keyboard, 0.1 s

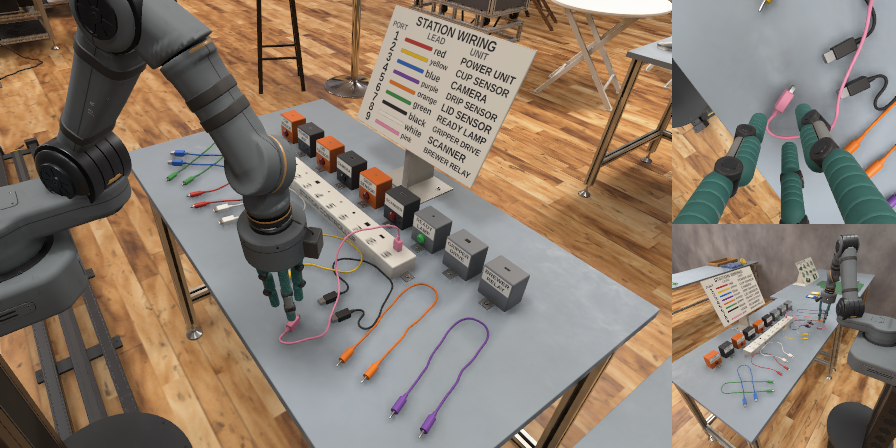R -81 611 555, 5 99 11, 69 -11 71, 33. Base. Camera 694, 0 62 78, 100 0 0

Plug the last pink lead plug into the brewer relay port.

> a1 f3 w1 i1 e9 j1
